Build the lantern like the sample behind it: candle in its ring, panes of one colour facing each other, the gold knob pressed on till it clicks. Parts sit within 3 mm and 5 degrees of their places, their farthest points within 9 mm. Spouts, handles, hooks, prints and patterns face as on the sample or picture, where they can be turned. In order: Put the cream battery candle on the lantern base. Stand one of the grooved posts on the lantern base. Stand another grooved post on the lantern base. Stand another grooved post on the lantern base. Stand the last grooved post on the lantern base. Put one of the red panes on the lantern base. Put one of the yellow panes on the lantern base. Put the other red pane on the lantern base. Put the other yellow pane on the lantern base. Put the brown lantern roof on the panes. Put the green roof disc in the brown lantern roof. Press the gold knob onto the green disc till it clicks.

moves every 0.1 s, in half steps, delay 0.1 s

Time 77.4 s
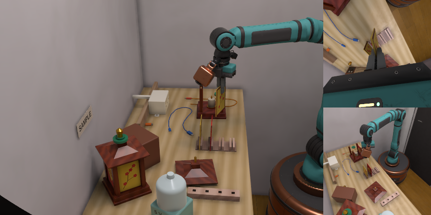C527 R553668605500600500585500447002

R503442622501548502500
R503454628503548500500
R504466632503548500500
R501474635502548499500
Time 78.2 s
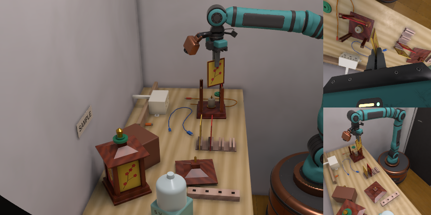C527 R553654650501600499540499408002

R502490636503548500500
R501494635503548500500
R501506629503546500500
R502520615503544500500
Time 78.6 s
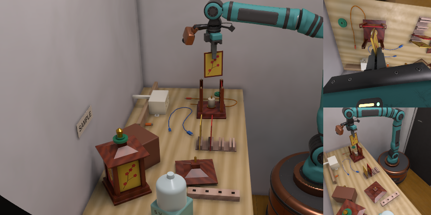C527 R553653670501600499517499401002

R503534591502538499500
R502542560502530499500
R501538531500518500500
R502524511501510502500
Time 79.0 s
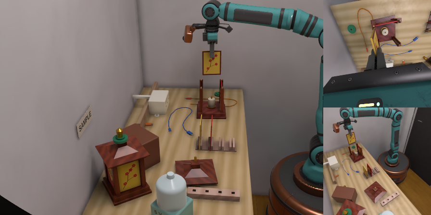C527 R553658687501600500492500400002

R503508500
hold
hold
hold
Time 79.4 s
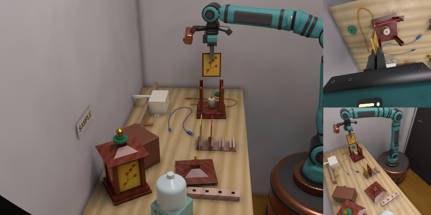C527 R553660688500600500489500401002

hold
hold
R502496496
hold
hold
R503498497
R503498497
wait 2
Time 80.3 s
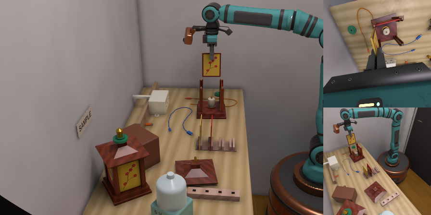C527 R553660688500600500489500401002

R503502497
R503508497
R503512497
R503516497
R503520497
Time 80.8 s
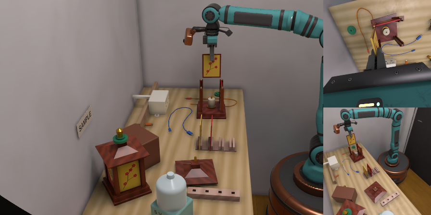C527 R553661687500600500489500401002

R503526497
R502538499
R502550499
R502566499
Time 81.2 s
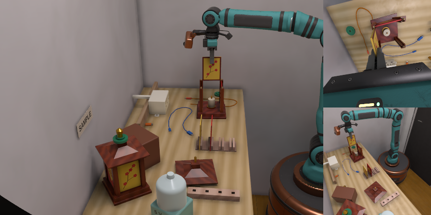C527 R553666687500600500489500401002

R502582499
R502594499
R502598499
R504594499
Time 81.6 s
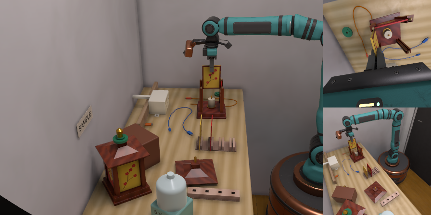C527 R553679687500600500489500401002

R504584499
R504568499
R502550499
R502530499
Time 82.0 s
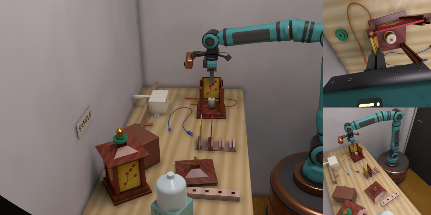C527 R553693688500600500489500401002

hold
hold
hold
hold
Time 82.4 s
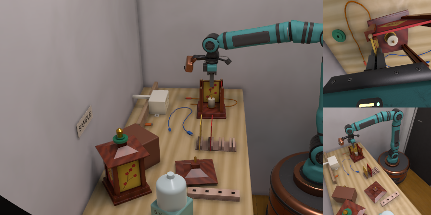C527 R553698688500600500489500401002

R502498499500500500524
R502496499
R502492499
R502484499
R503466497
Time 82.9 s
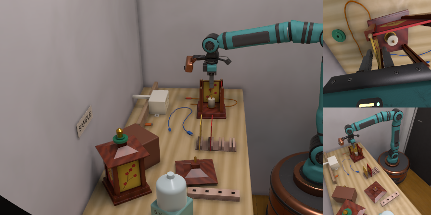C527 R553698688500600500489500401026

R503446497500498500500
R501420492500496500500
R498406480500490500500
R495420451500478500500
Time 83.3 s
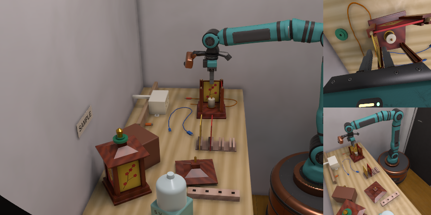C527 R553692687500600500489500401026

R494446423500464500500
R491476402500454500500
R489492390500450500500
R487504389500450500500
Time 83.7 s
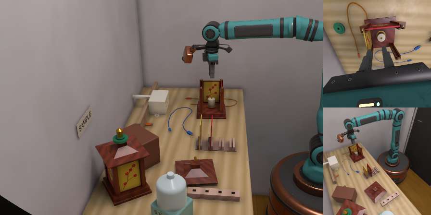C527 R552681679500600500503500400026

R487508389500450500500
R489510390498452501500
R489512390498452501500
R490512389498450501500
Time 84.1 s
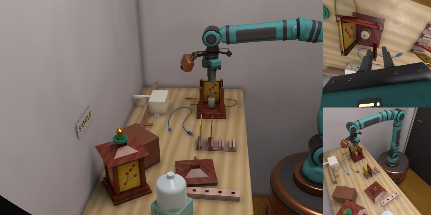C527 R549681661500600501532501405026

R489512387499450498500
R487510389499450498500
R487512389497450500500
R487512389498450501500
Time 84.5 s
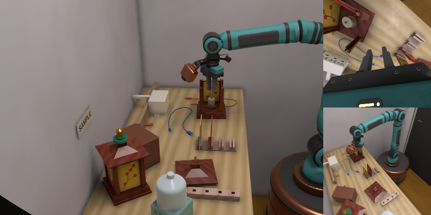C527 R547684641500600501560501420026

R489512390498450501500
R489510390498452501500
R487510391497452500500
R487512391499450498500
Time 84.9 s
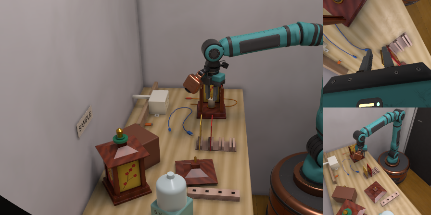C527 R545686625500600501578501438026

R487514391499450498500
R489524393500450500500
R491534402498452501500
R493556429497462500500
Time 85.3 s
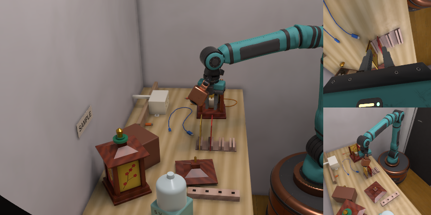C527 R542689604500600501594500466026

R494572457497474500500
R498574483
R500560494498494501500
R503538500
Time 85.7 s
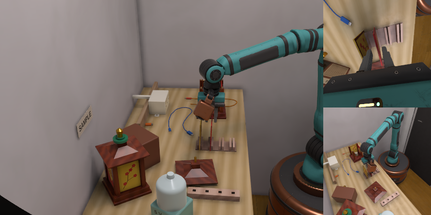C527 R541699595500600500599500484026

hold
R501504502500500500500
hold
hold
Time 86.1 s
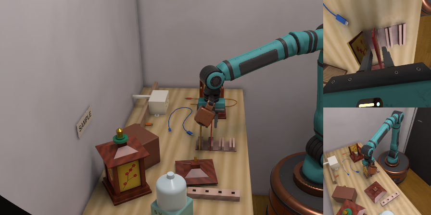C527 R541704594500600500599500484026

hold
hold
R503498503
hold
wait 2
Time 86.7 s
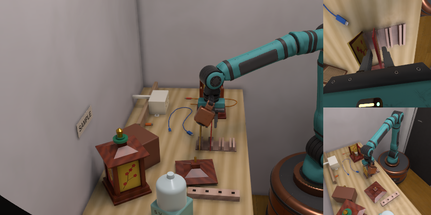C527 R541704595500600500599500484026

hold
R501496502500500500473
hold
hold
hold
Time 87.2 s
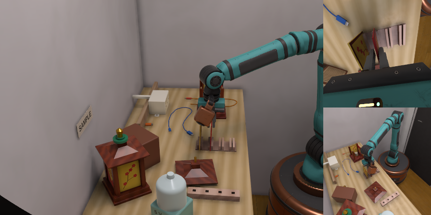C527 R541704595500600500599500484003

R501488502
R501468502
R502442509
R501420523
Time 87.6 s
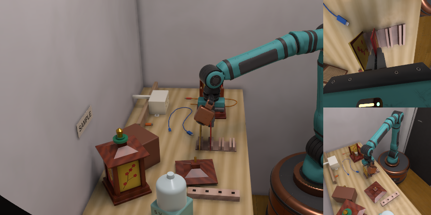C527 R541703595500600500599500484002

R500408548
R498404576500498500500
R498408600
R498414613
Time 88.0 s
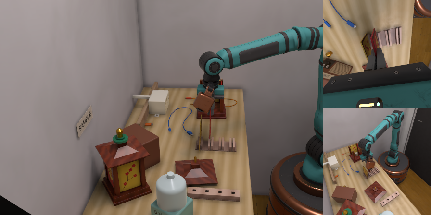C527 R541689601500600500599500485002

R498418619
R499420620502498499500
R499422620
R499422620501498502500
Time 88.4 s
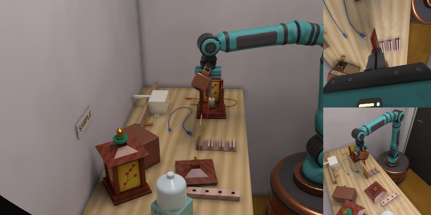C527 R540675620500600500599500486002

R498422622501498502500
R498422622
R498424622
R497430625502498499500
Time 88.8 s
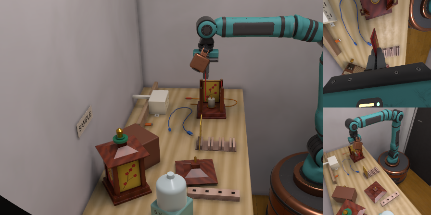C527 R540664638500600499599500487002

R497440627
R498452632
R499480623503498500500
R499516605
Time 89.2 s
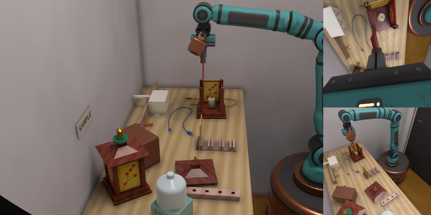C527 R539652661500600499599500488002

R499542575
R500552543
R502544517
hold
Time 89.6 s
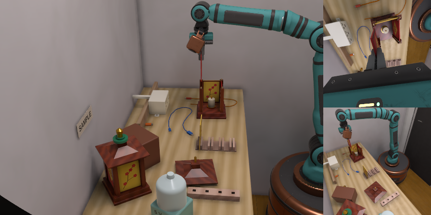C527 R538657676500600500599500489002

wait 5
R503498497
hold
R502496496
R502496496
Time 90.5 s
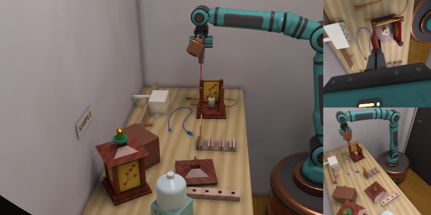C527 R538661677500600501599500489002

hold
hold
hold
R503502500
R503508500
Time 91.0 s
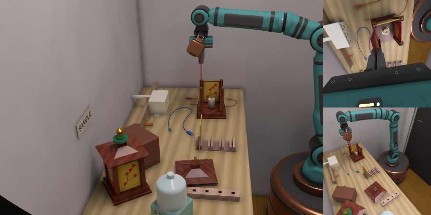C527 R538660676500600501599500489002

R503512500
R503514497
R503520497
R503528497
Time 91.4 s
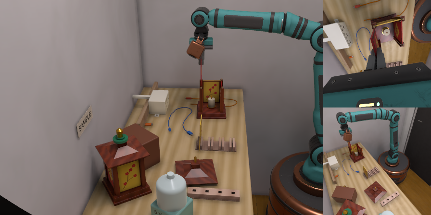C527 R538663676500600501599500489002

R502538499
R502548499
R504566499
R503582500
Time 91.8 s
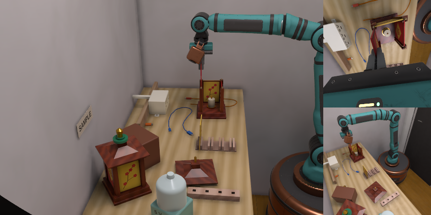C527 R538669676500600501599500489002

R504594499
R502598499
R502594499
R502584499
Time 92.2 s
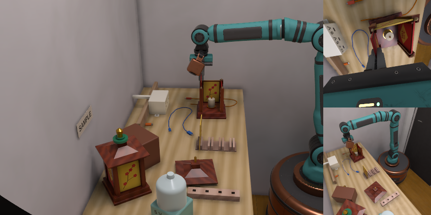C527 R538683676500600501599500489002

R502568499
R503552497
R502530499
hold
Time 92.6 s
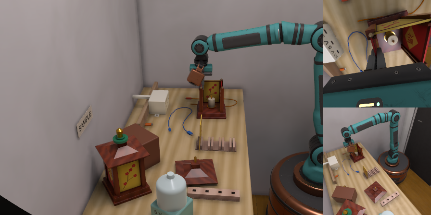C527 R538697676500600501599500489002

hold
hold
R502498499500498500524
R502496499
